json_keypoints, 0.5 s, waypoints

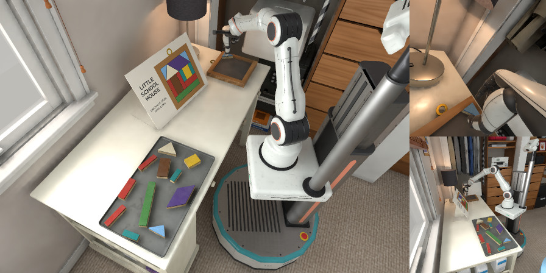R 278 -706 855, 1 -10 -100, 9 -99 10, 31, tips 21 30 177, 22 103 178, 9 62 105, -14 57 94, -31 56 85. Base. Camera 388 651 1760, 0 -61 -79, -100 -3 3
{"arm": {"points": [276.2, -694.5, 974.2, 275.6, -680.8, 852.3, 280.1, -731.0, 857.2], "thumb": [20.8, 30.4, 176.9], "index": [21.6, 102.7, 178.3], "middle": [8.8, 62.0, 105.4], "ring": [-14.1, 57.2, 93.8], "little": [-30.5, 55.7, 84.6]}, "base": [0.0, 0.0, 0.000]}

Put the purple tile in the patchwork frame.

{"arm": {"points": [322.0, -506.8, 981.2, 314.1, -480.3, 859.1, 322.7, -551.2, 864.1], "thumb": [21.3, 16.7, 176.9], "index": [21.1, 116.1, 178.3], "middle": [8.5, 61.9, 105.3], "ring": [-14.3, 57.1, 94.2], "little": [-30.2, 55.7, 84.8]}}
